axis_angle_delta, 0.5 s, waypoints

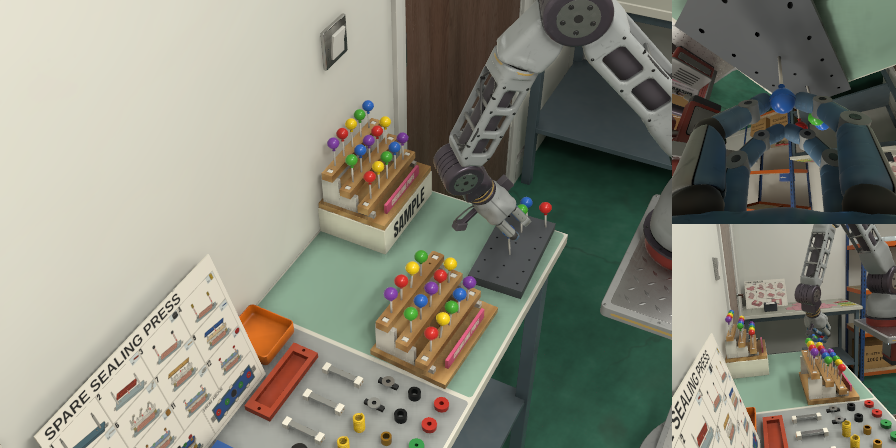R 582 67 105, -31 -48 -82, 84 -55 1, 20, tips 18 -19 146, 18 17 146, -18 6 145, -18 -5 145. Base. Camera 158 1352 1350, 41 -61 -68, -86 -51 -7

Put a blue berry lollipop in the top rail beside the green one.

position: 7.3 12.5 8.6; rotation: 0.41 -0.90 0.12 4.9; gripper: 0.5; thumb: 0.0 1.0 -0.4; index: 0.0 -1.5 -0.6; middle: 0.0 -1.2 -0.6; ring: 0.0 1.2 -0.6
